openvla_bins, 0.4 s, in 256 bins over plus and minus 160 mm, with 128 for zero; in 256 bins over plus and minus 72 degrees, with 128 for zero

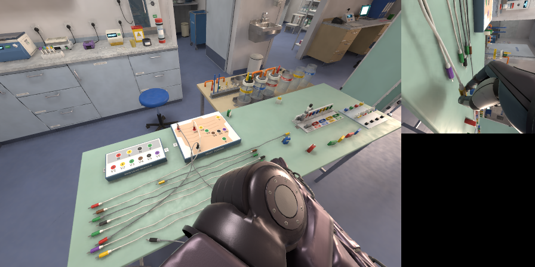R 347 159 648, 65 28 71, -39 -68 62, 1, tips 12 29 105, 13 49 106, 5 37 57, -8 34 51, -18 33 46. Base. Head -56 48. Camera 1481, 0 -67 -74

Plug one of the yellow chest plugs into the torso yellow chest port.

124 119 128 129 123 131 0 129 132 126 129 124 127 128 129 127 128 128 128 128 129 127 128 128 128 128 128
